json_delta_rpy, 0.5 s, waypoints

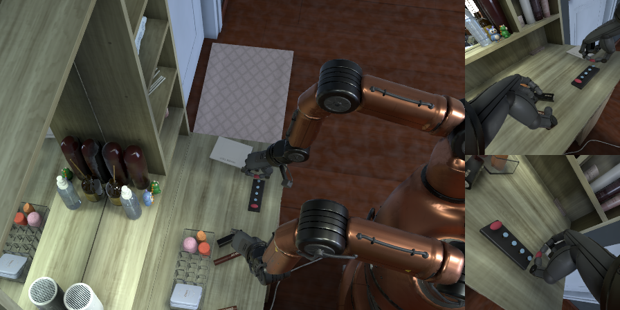R 524 -169 29, 1 0 -100, 100 -2 1, 6, tips 15 25 90, 15 51 92, 5 36 56, -9 35 50. L 504 35 70, -14 -49 -86, -96 27 0, 19, tips 13 -17 90, 14 -62 91, 5 -36 62, -9 -34 56. Camera 382 684 1693, 12 -48 -87, -98 -18 -3

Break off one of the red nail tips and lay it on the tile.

{"right": {"position": {"x": 58.1, "y": -58.6, "z": 2.6}, "rotation": {"roll": 0.0, "pitch": 0.1, "yaw": -8.6}, "grip": 0.00, "thumb": {"thumb_x": -0.8, "thumb_y": 2.2, "thumb_z": -0.8}, "index": {"index_x": 0.1, "index_y": -3.5, "index_z": -1.5}, "middle": {"middle_x": 0.0, "middle_y": 0.0, "middle_z": -0.1}, "ring": {"ring_x": 0.0, "ring_y": 0.0, "ring_z": -0.1}}, "left": {"position": {"x": -0.3, "y": -0.5, "z": -0.2}, "rotation": {"roll": 0.3, "pitch": 0.0, "yaw": -0.1}, "thumb": {"thumb_x": 0.0, "thumb_y": 0.2, "thumb_z": 0.0}, "index": {"index_x": -0.4, "index_y": 0.3, "index_z": -0.5}, "middle": {"middle_x": 0.0, "middle_y": -0.1, "middle_z": -0.6}, "ring": {"ring_x": 0.0, "ring_y": 0.0, "ring_z": 0.4}}}
